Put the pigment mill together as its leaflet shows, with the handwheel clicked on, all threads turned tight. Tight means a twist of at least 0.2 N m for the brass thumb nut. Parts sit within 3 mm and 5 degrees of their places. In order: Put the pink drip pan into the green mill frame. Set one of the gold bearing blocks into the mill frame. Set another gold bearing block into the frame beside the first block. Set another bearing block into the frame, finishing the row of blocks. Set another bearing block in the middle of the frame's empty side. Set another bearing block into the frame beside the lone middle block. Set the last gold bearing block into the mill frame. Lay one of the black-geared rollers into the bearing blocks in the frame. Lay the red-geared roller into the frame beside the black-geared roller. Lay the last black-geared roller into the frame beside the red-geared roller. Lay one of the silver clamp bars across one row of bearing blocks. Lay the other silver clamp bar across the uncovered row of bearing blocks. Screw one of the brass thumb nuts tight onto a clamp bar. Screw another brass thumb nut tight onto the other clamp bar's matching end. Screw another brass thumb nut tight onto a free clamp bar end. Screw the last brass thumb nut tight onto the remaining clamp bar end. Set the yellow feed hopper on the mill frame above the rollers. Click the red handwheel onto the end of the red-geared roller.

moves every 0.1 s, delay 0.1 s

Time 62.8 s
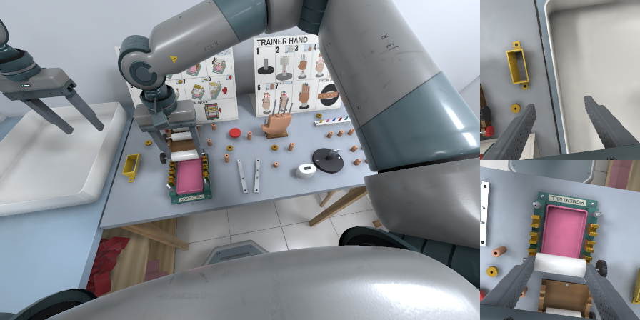C555 R457604324500600500402500482082e536513343 L378590339500600500402500483080e344529261

R501504498
hold
hold
hold
hold
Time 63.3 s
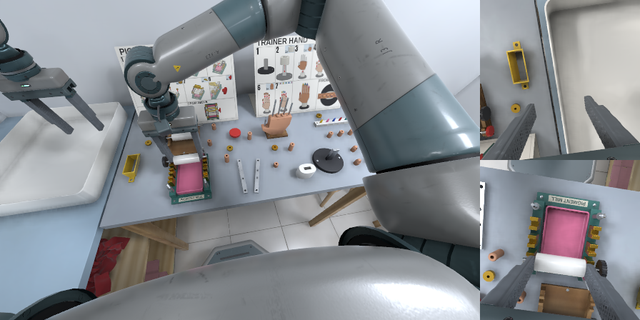C555 R457605324500600500402500482082e536514343 L378590339500600501402500483080e344529261

R501500499
R501502499
R501505499
R502506499
R502507499
